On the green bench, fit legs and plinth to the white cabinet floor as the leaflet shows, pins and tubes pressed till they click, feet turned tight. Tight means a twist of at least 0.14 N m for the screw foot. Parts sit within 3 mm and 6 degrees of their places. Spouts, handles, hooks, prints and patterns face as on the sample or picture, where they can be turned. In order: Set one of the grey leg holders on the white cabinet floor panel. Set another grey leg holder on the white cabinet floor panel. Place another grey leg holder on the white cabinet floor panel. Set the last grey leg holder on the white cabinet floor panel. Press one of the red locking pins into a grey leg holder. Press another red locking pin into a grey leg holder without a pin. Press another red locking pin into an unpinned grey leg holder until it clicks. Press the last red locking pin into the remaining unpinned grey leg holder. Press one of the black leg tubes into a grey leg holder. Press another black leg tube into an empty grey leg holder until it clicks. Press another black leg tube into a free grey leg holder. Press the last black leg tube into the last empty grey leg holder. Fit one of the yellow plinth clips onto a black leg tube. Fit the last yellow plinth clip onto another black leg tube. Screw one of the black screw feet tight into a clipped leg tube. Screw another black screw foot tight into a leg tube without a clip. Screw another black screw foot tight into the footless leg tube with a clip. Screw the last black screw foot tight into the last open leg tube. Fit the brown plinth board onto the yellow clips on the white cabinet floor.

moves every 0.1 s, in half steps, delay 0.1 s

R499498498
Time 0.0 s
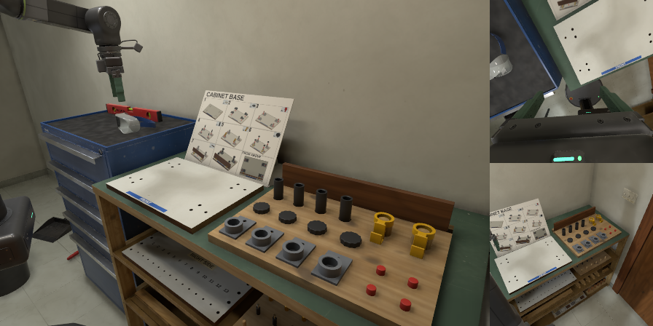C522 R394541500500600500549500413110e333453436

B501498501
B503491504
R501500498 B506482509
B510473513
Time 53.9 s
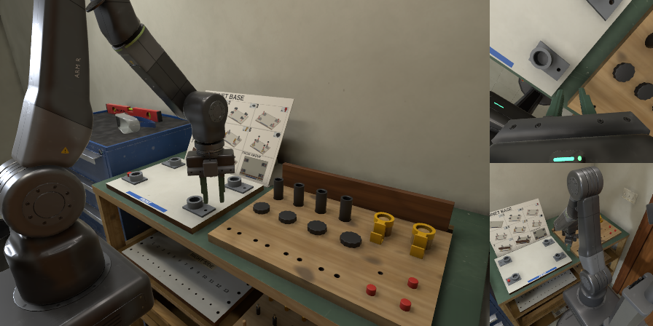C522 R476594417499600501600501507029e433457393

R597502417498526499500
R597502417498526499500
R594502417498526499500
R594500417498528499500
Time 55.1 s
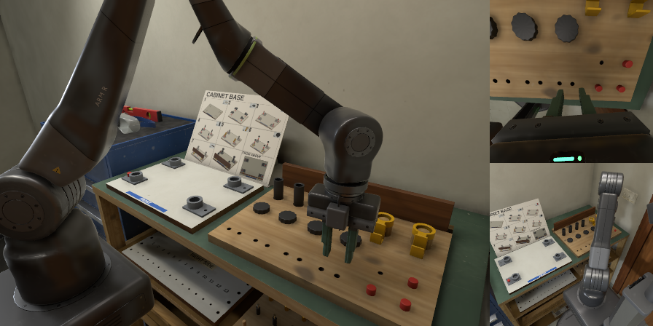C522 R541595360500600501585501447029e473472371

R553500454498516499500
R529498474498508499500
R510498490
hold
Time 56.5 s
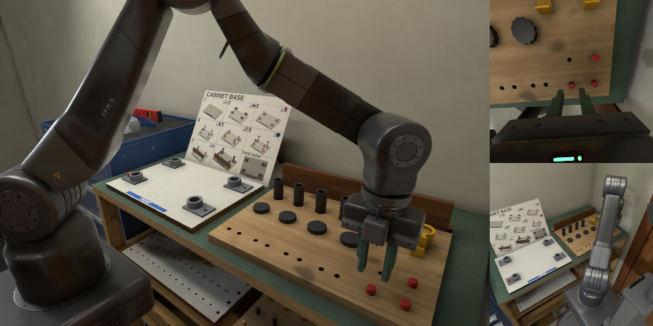C522 R551595352500600500579500439029e480478366

R500546500
R497538500501500498471
R496522499
hold
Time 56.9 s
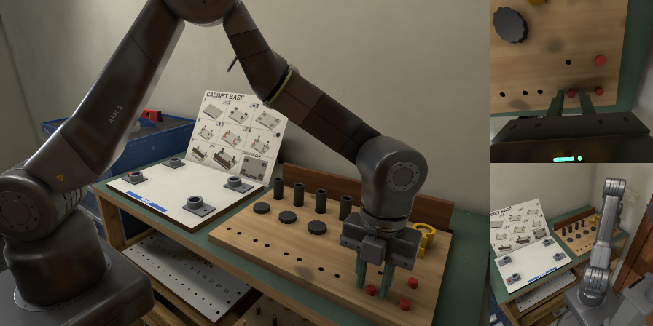C522 R551605352500600500579500439029e485482366

R497498500
hold
hold
R497494500
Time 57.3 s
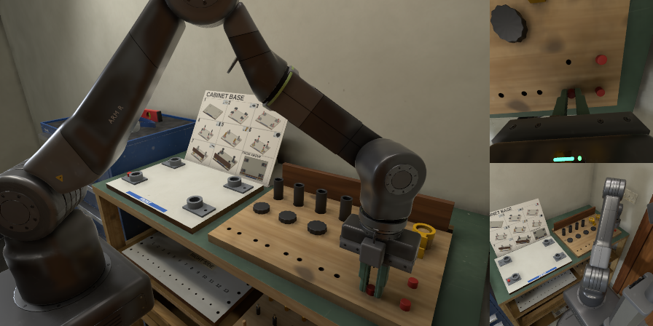C522 R551605352500600500579500439014e485483366

R497476500
R494458505
R470452535500492500500
R444458568500482500500
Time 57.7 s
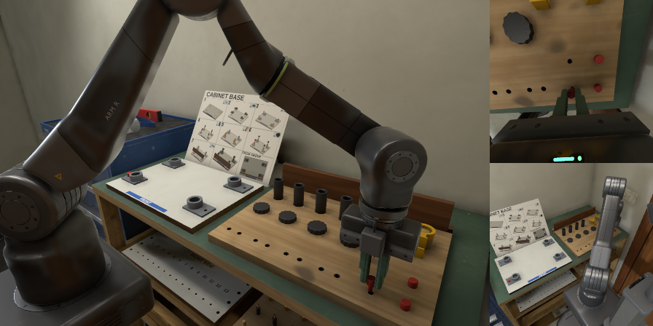C522 R550600353501600500579500439013e483480366

R428472591499476502500
R423486600499474502500
R422494602502474501500
R421494601502474501500
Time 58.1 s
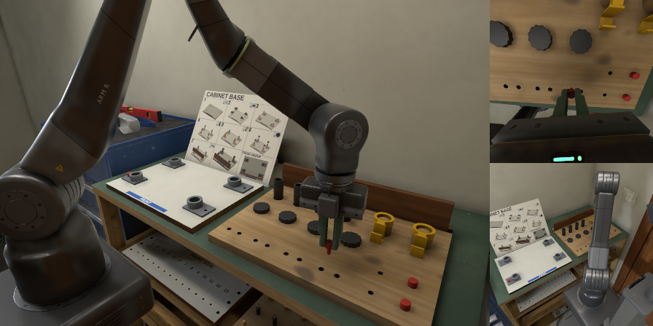C522 R535595373500600499589499455013e471471376

R419494599502474501500
R418494601500472500500
R421496601500472500500
R421496601502474501500
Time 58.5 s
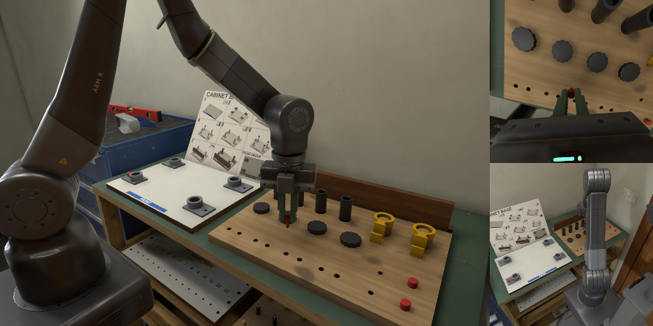C522 R517594395500600499597500474013e459465386

R421494601502474501500
R421494601502474501500
R421494601502474501500
R422494602503474500500
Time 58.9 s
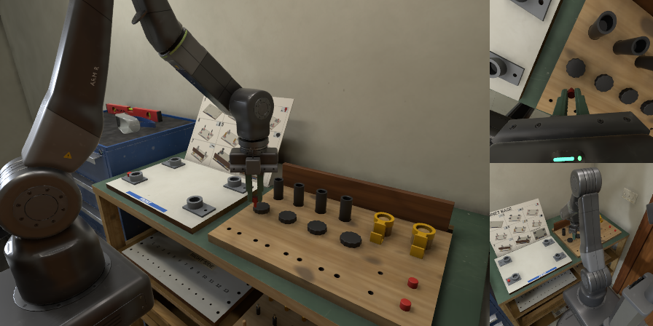C522 R500593418500600499600500494013e448462394

R421496603503474500500
R421496603502472501500
R422494602502472501500
R422496602500474500500
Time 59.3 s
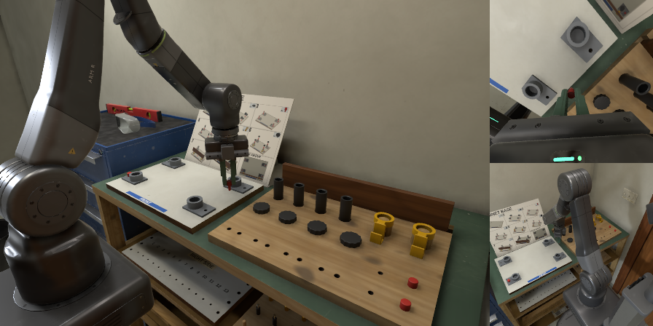C522 R483592440500600500599500515013e438462403

R422496602500474500500
R422494602502474501500
R422494602502474501500
R422496602502474501500
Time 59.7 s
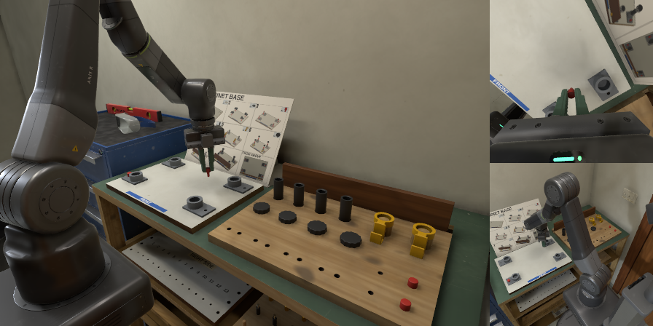C522 R468591460501600500595499532013e429463412

R422496602502474501500
R423494600502474501500
R422494602502472501500
R422494602502472501500
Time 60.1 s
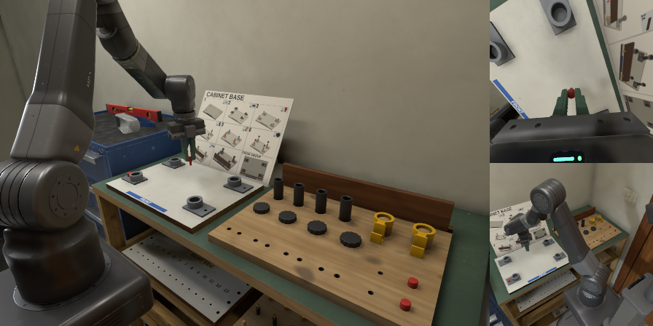C522 R448590485501600500585499553013e421468422

R422496599500474500500
R423496597500474500500
R426502597502474501500
R432510589502476501500
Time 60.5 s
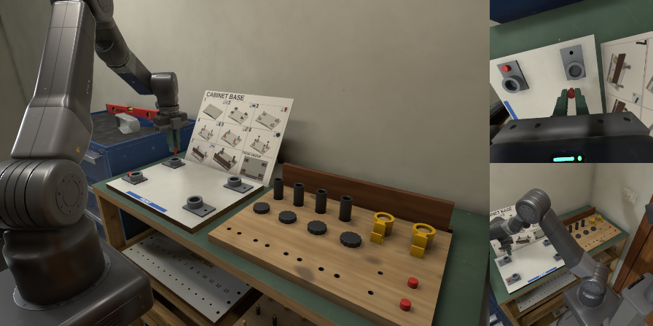C522 R431590508501600499572500569013e412475434

R451522561502484501500
R475528531502492501500
R492516511
R497504500
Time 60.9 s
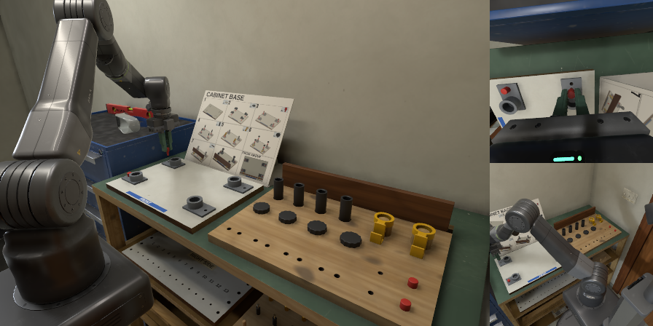C522 R422594519500600500565500576013e407484443

hold
hold
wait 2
R502498497
R503498495
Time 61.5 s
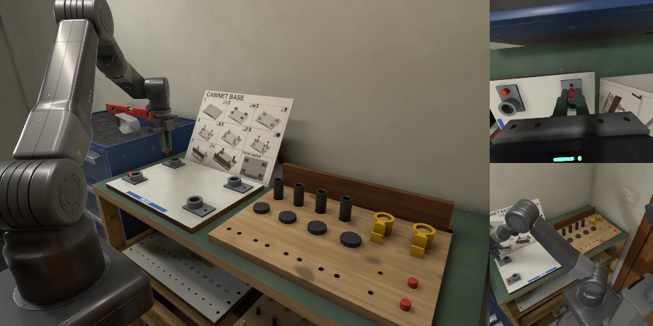C522 R422595520500600500565500576013e407485444

R503498495
hold
hold
R500510497
R500522497
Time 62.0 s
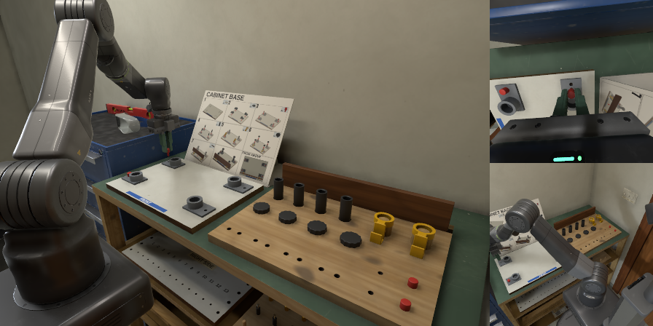C522 R422595519500600500565500576013e407485444

R500526497
R500520497
R500518497
R500518497
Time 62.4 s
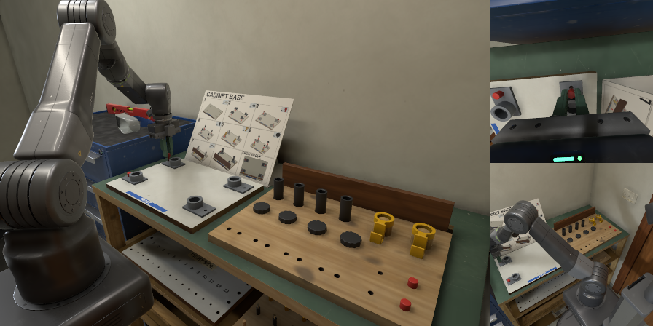C522 R422600519500600500565500576013e407487446

R500520497
R501524496
R501528498
R501528498
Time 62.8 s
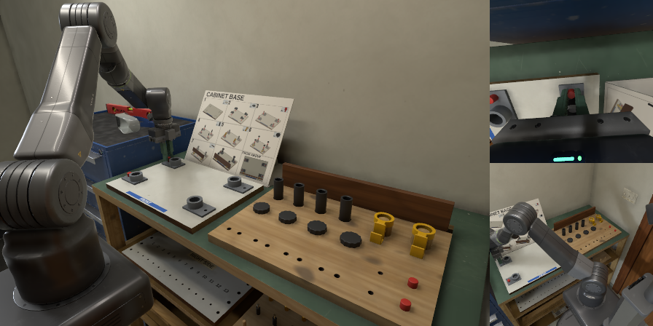C522 R422604519500600500565500576013e407489447

hold
hold
R502506497
R502494497
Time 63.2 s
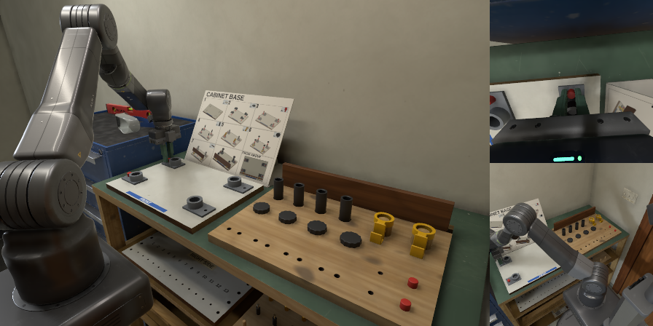C522 R422605519500600500565500576014e407490448

R502492497
hold
hold
R500492497500500500515
hold
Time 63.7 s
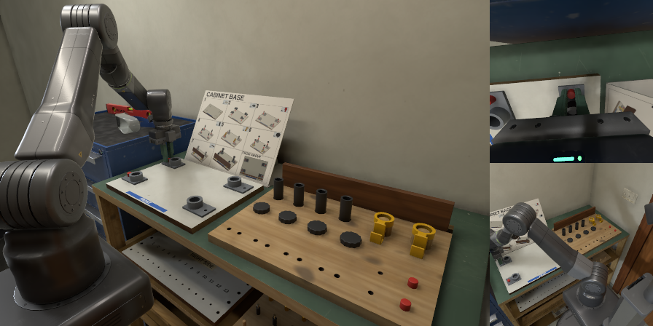C522 R422605519500600500565500576014e407489448

hold
hold
hold
R501500498
